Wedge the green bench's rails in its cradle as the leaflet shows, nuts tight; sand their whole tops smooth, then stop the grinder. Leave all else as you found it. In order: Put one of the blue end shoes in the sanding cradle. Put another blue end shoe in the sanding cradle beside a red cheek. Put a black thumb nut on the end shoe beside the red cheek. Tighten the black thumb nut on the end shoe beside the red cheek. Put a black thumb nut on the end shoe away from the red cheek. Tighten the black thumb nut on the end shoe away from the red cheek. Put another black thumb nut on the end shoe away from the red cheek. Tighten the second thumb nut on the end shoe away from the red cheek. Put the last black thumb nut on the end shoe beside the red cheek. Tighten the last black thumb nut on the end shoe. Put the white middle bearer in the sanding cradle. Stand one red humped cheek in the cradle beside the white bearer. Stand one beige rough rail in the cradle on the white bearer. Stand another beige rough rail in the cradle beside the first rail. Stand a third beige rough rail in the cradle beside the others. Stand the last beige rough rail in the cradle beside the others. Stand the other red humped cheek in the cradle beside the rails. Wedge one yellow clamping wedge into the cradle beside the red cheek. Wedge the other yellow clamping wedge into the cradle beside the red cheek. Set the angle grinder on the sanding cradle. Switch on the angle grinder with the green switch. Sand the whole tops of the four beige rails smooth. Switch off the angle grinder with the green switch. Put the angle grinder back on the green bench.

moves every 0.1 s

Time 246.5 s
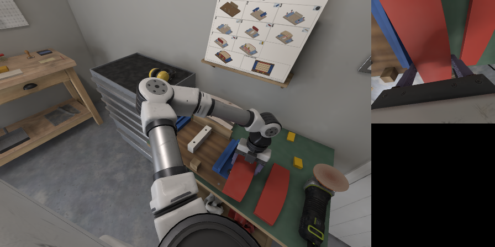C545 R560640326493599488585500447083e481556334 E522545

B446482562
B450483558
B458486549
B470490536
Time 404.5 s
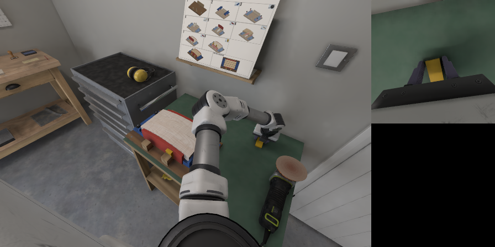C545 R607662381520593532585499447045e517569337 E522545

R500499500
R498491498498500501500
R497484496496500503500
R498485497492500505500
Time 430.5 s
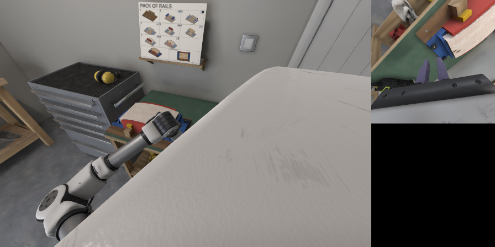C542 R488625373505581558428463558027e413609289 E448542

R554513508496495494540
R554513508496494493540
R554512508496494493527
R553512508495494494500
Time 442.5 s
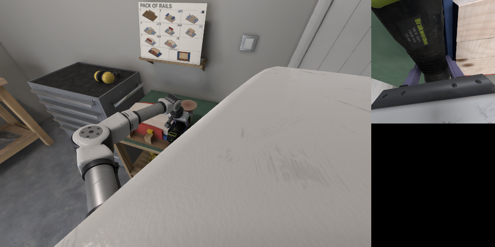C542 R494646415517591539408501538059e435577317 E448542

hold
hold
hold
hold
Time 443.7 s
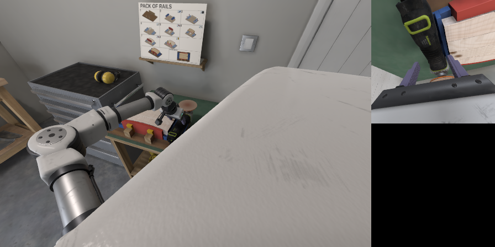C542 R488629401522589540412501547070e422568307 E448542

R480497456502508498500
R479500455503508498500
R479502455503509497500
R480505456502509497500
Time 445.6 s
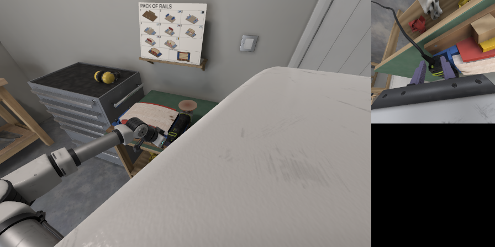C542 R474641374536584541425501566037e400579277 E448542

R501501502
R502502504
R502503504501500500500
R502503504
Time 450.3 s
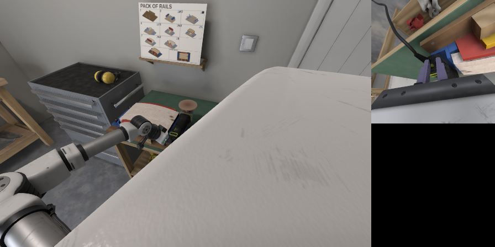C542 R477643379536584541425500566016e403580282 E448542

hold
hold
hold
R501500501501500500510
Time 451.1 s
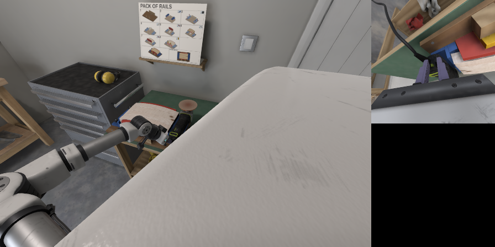C542 R477643379536583542425499566026e403580282 E448542

hold
R500499498
R502494488501500499500
R506488478503500497540
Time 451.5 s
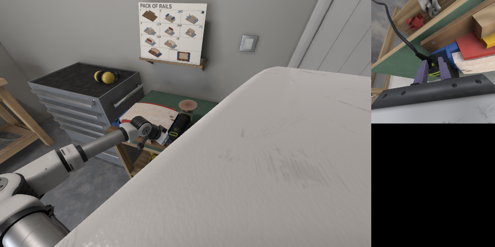C542 R477642377537583542425499566026e402580280 E448542

R518480475506500495540
R530475476508500493531
R535473477508500492500
R533475478507500492500
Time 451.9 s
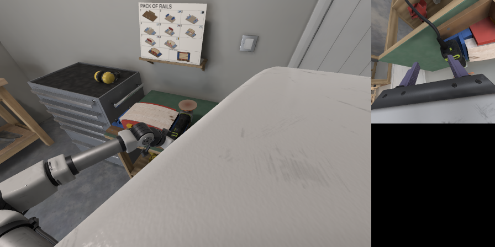C542 R488632366544574550425499566071e399580273 E448542

R521484487505501495500
hold
hold
R500501500
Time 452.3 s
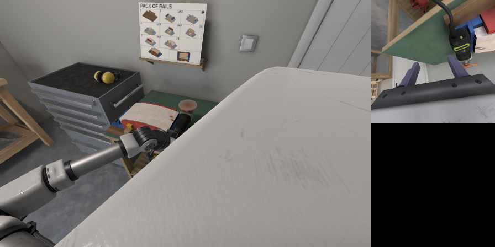C542 R493628363547570553425500566071e398581271 E448542

hold
hold
hold
hold
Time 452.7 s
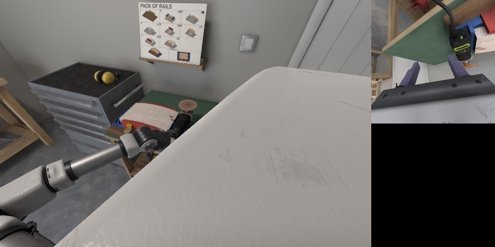C542 R493628363547570553425500567071e398581271 E448542

hold
R503500500500501499500
R509499500501503498500e501500503
R516499499501506496500e502499506
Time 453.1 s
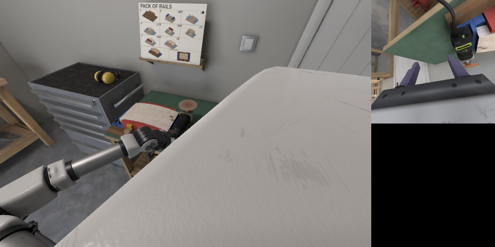C542 R495628363549569553427501568071e398582272 E448542

R524498499502508495500e503499510
R530496500503510493500e505499514
R535493501504512491500e506499516
R539491501505513489500e508499519
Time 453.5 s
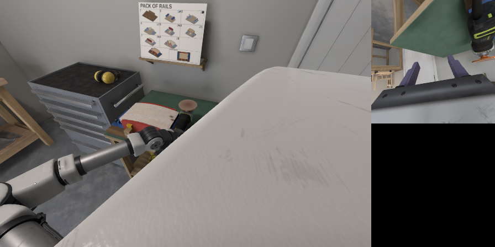C542 R507626363563561547438505578071e401581277 E448542

R542488502507512487500e510500521
R543485505509511486500e511500523
R542483507510509485500e512499524
R540481512512506484500e515500526
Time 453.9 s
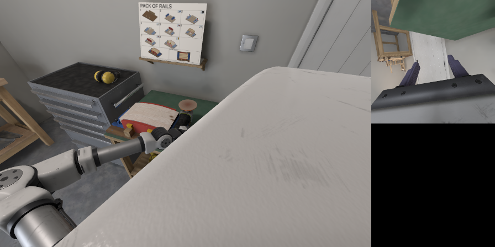C542 R526619364581541541453506588071e406580288 E448542

R536479518514502484500e517500527
R531482524514497486500
R524486530515492488500e522498529
R518488535516488491500e523498528
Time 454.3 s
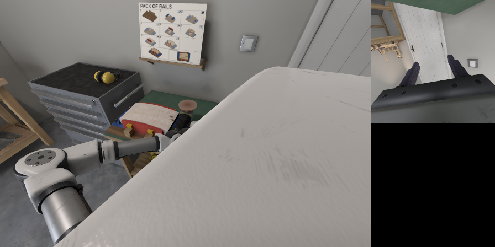C542 R540612374586514549450497587071e415579300 E448542

R510495540515483495500e527499529
R503502543514479499500e528498528
R495510543513475504500e530498527
R488515542512472510500e532498526
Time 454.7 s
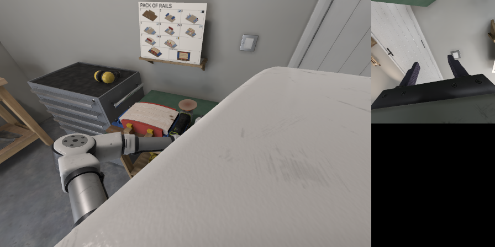C542 R542612392568499574427482566071e427579312 E448542

R482522537510470516500e532498524
R476526532507470520500e532497522
R471527525505470524500e533497520
R468526517503470527500
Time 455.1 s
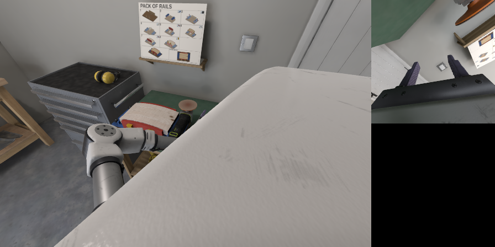C542 R532623407530502596416453527071e441579321 E448542

R467525510500471529500
R467522503498473530500
R469517496496475530500
R471513491495476529500
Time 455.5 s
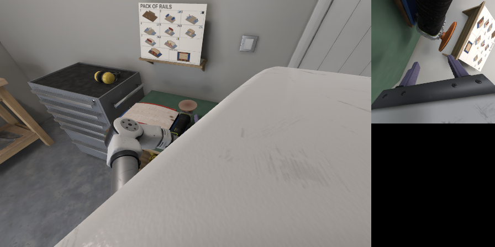C542 R520632409492507599436423500071e454578327 E448542

R474509488494478527500
R477505486493480525500
R481502485493483523500
R485500485494485520500
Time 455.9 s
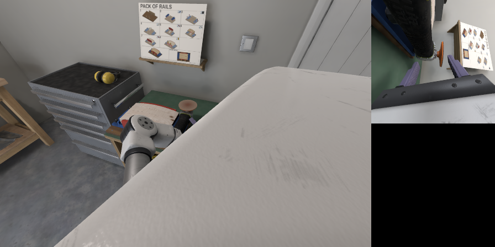C542 R509635404459505591473404494071e464579330 E448542

R489499487495488516500
R492498489495490512500
R494498492496493509500
R497499495498496505500
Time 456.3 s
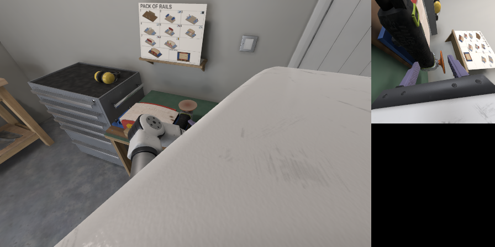C542 R504635398444501583496400499071e468579331 E448542

hold
hold
hold
hold
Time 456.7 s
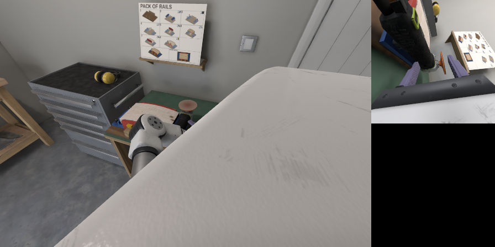C542 R504635397442500582499400500071e469579331 E448542

hold
hold
hold
hold
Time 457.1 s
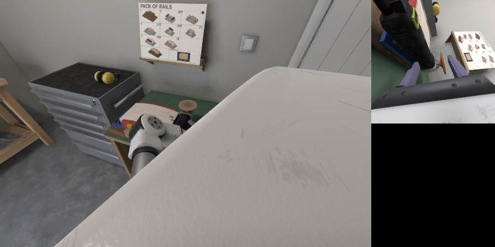C542 R504635397442500582499400500071e469579331 E448542

hold
hold
hold
hold
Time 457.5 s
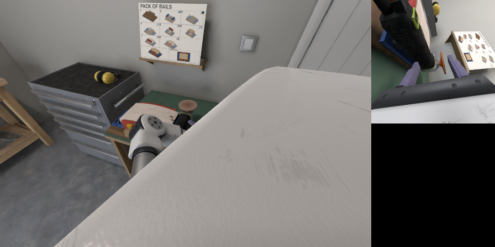C542 R504635397442500582499400500071e469579331 E448542

hold
hold
hold
hold
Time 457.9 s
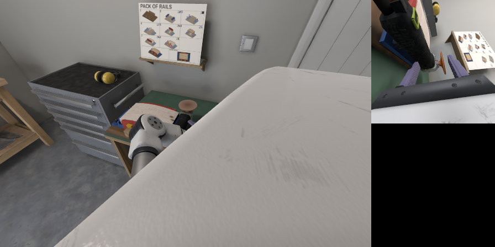C542 R504635397442500582499400500071e469579331 E448542

hold
hold
hold
hold
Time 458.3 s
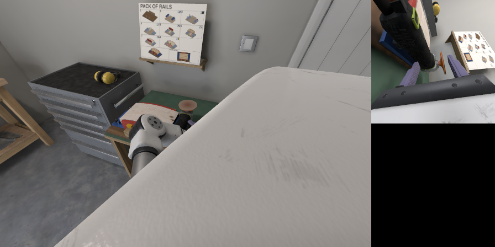C542 R504635397442500582499400500071e469579331 E448542

hold
hold
hold
hold
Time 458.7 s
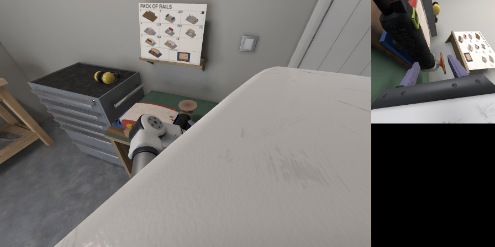C542 R504635397442500582499400500071e469579331 E448542

hold
hold
hold
hold
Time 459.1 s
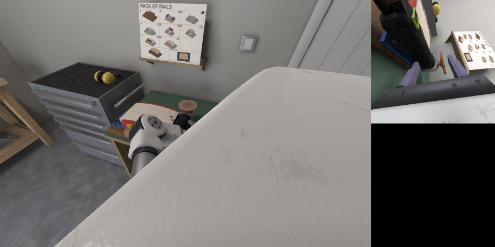C542 R504635397442500582499400500071e469579331 E448542

hold
hold
hold
hold
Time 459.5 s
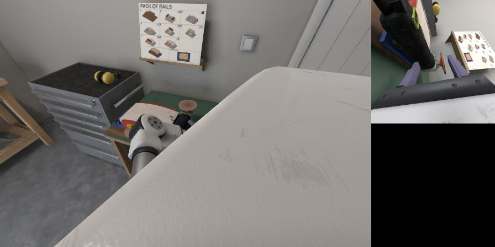C542 R504635397442500582499400500071e469579331 E448542

hold
hold
hold
hold
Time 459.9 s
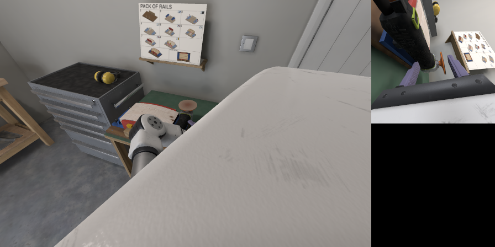C542 R504635397442500582499400500071e469579331 E448542

hold
hold
hold
hold
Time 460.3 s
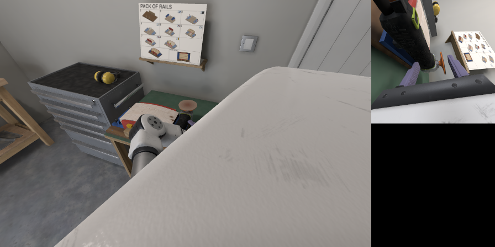C542 R504635397442500582499400500071e469579331 E448542

hold
hold
hold
hold
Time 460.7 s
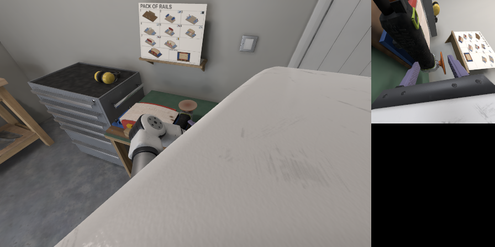C542 R504635397442500582499400500071e469579331 E448542

hold
hold
hold
hold
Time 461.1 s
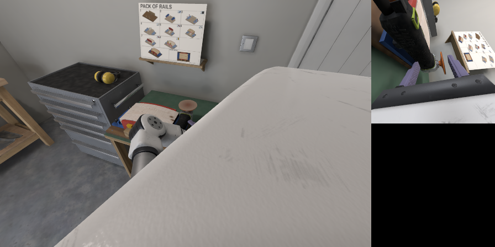C542 R504635397442500582499400500071e469579331 E448542

hold
hold
hold
hold
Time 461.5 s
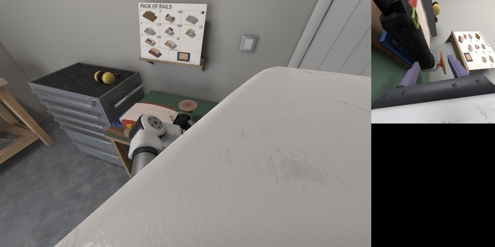C542 R504635397442500582499400500071e469579331 E448542

R497509504500499501500e507499502
R494518508
R493521510
R492520511
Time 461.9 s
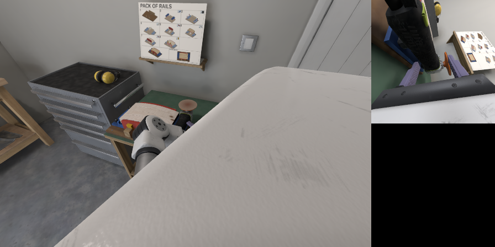C542 R502641400441500581500400500071e471581331 E448542

R489513515
R486507518
R485502520501499500500
R486501519
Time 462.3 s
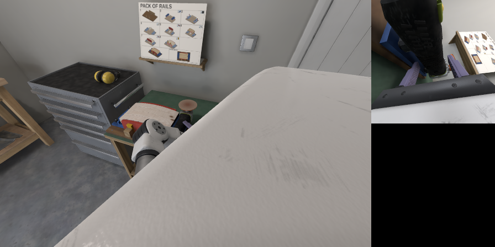C542 R496644408441499580500400499071e471584331 E448542

R486500519
R486500518e492502498
R489500514e489506497
R492500510e490506497
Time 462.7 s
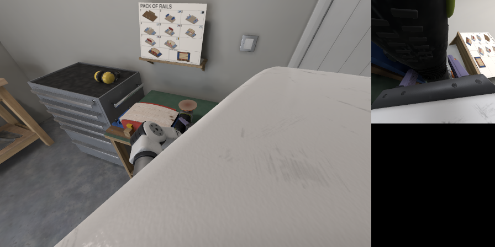C542 R491644415441499580500400499071e468586330 E448542

R496499506
R499498502
hold
hold
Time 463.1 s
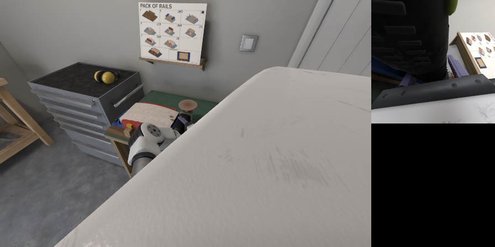C542 R490644417441499580500400499071e467587330 E448542

R500500500500500500460
R500500500500500500460
R500500500500500500460
hold
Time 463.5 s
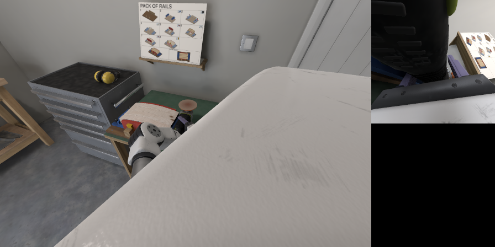C542 R490644417441499580500400499071e467587330 E448542

R500498500500500500460
R500495501501500500490
R500495501501500500490
R500495500501501500490
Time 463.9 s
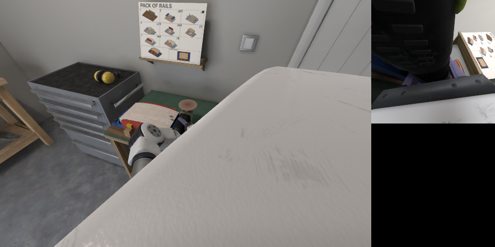C542 R490645416440500580499400500061e467587330 E448542

R500495500
hold
R500495500501500500500
hold
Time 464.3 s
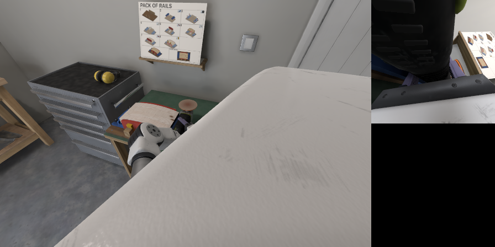C542 R490645416441500581499400500061e467587330 E448542

hold
hold
hold
hold
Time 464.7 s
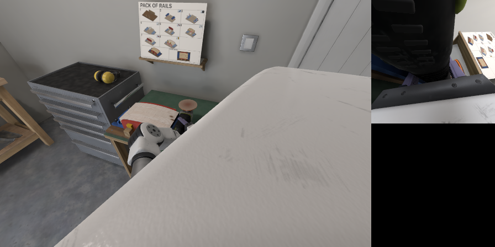C542 R490645416441500581499400500061e467587330 E448542

hold
hold
hold
hold
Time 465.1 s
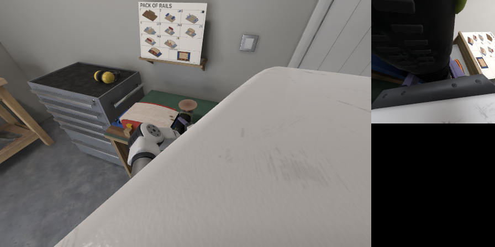C542 R490645416441500581499400500061e467587330 E448542

R504482498
R508469496
R511464495503501498500
R511467495505501496500
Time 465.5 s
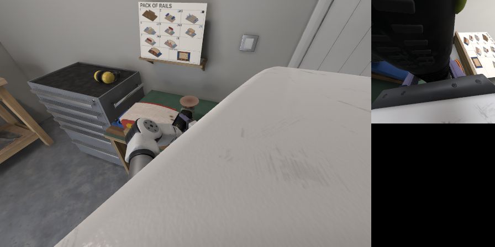C542 R492638415441500581499400499061e465581330 E448542

R509474497508502491500
R506481498511503487500
R505485497512503486500
R505485498512503486500
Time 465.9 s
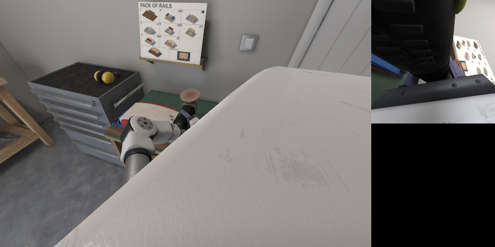C542 R495629414443499582483402487061e462579329 E448542

R506485498511503486500
R505485498511503485500
R506485497511503485500
R506485498511504485500e493498498
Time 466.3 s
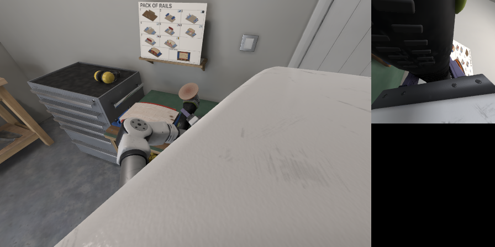C542 R498624413447498584458414472061e459580328 E448542

R506485498510504485500
R506485498510504486500
R506486498510503486500
R506485498511503485500
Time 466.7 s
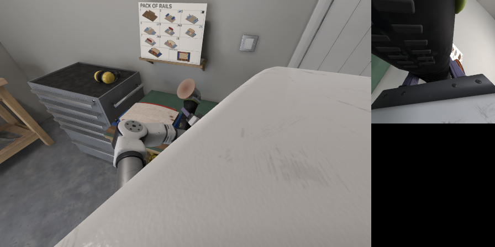C542 R500619412450497587439431463061e456581327 E448542

R507484498511504484500
R507485498510504485500
R507486498510503485500
R508486499511503484500
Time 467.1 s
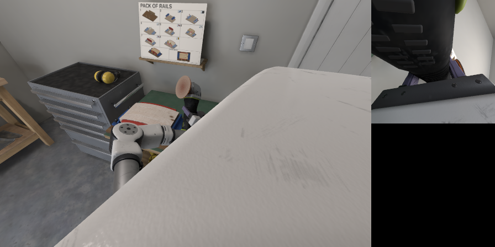C542 R503615412454497589422452458061e453584326 E448542

R509486499511503484500
R509486499511503484500
R509487499510503483500
R509487500510503483500
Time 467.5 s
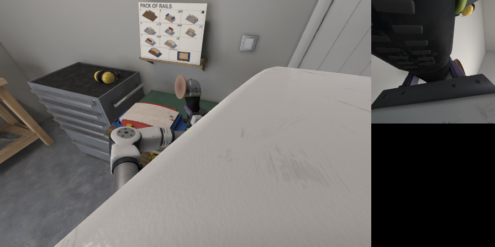C542 R507611411458496591412479458061e451587325 E448542

R510489500510503484500e502508500
R512489501511503484500e505508501
R513491501510504484500e506510501
R512491502510504484500e505512500
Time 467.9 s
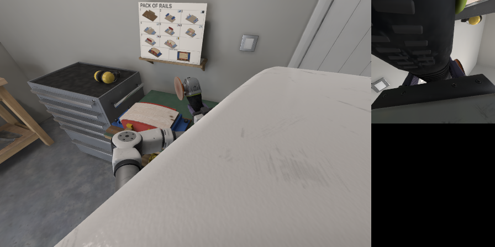C542 R512608412462495592408507462061e452591325 E448542

R510493504509503484500e505512500
R509495506509503484500e506512500
R505499507510503484500e502512498
R500501507510503484500e500513497
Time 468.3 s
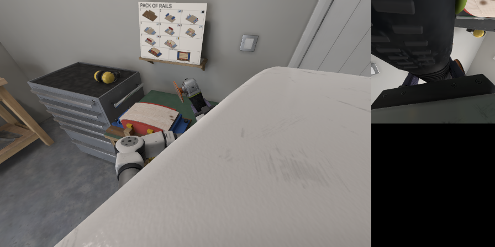C542 R515608415465494594411535470061e453597324 E448542

R496503507509504484500e496514495
R494502507509504484500e495514494
R494502506508503484500e495514494
R494502505508503485500e496514494
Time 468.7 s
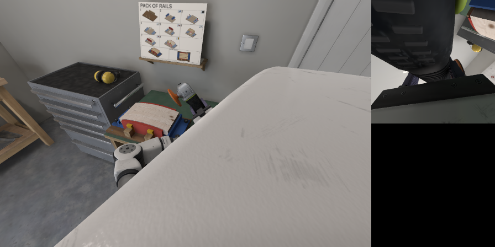C542 R513611418470492595422560480061e451604322 E448542

R493503505508503485500e495514493
R492503506508503484500e495513493
R493502505508503484500e496513493
R494502505508503485500e497513493
